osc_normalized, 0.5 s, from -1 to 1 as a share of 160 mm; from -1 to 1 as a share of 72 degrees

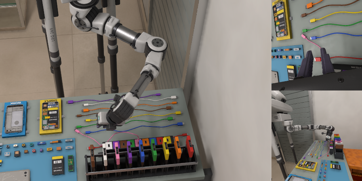R 685 -55 117, -40 -32 -86, 6 93 -37, 19. Base. Camera 1721 -283 1624, -60 22 -77, 31 95 3

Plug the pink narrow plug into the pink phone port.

[-0.291, -0.421, -0.243, 0.156, 0.336, 0.416, 0.66, 0.000, 0.000, 0.000]
